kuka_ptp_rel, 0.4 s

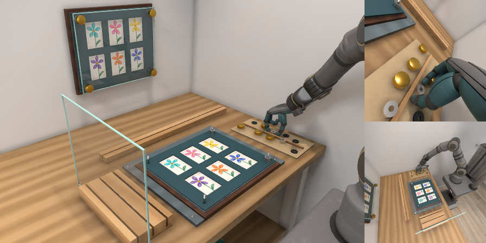R joints 48 31 2 105 58 29 -94, 446 -276 20, 0 0 -100, 100 0 0, 16, tips 13 19 105, 12 60 105, 6 37 62. Torso joints 531. Base. Camera 7 580 511, 64 -62 -45, -68 -73 2

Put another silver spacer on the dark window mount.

GRIP(9.6)
SET_thumb({thumb_x 0.1, thumb_y 4.9, thumb_z 0.0})
SET_index({index_x 0.0, index_y -3.8, index_z 0.1})
